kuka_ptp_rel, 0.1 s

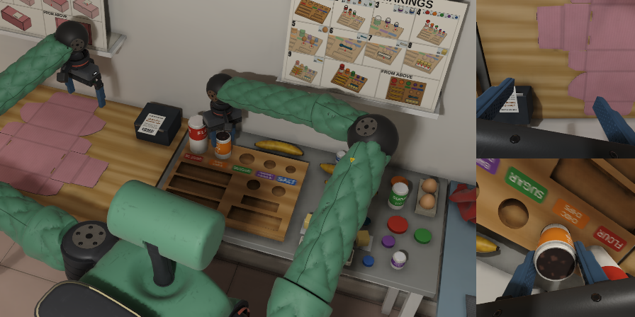R joints 114 2 -107 93 114 -74 26, 667 257 90, 0 0 -100, -85 53 0, 51. L joints 83 95 -53 118 105 -115 27, 480 617 243, 0 0 -100, 0 100 0, 110. Torso joints 461. Camera -393 -442 1359, 58 35 -73, 52 -85 1

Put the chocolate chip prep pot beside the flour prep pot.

R: PTP_REL {A1 -0.13, A2 -0.09, A3 -0.05, A4 -0.05, A5 -0.11, A6 0.08, A7 0.05}
R: GRIP(41.2)
